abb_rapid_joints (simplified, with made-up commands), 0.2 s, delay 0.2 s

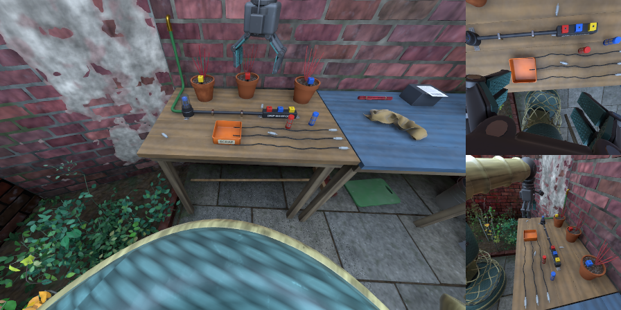R joints 125 11 85 89 124 93 -103, 631 172 290, 0 0 -100, 0 -100 0, 112. Torso joints 452. Camera 121 29 478, 60 26 -76, 40 -92 0
MoveAbsJ [124.9,11.2,85.3,88.8,124.2,93.0,-102.8], v10, fine, tool0;
g_MoveTo 111.9;
Set_torso [452.4];

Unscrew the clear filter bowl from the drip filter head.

MoveAbsJ [125.0,10.9,85.3,88.7,124.2,93.1,-102.7], v400, fine, tool0;
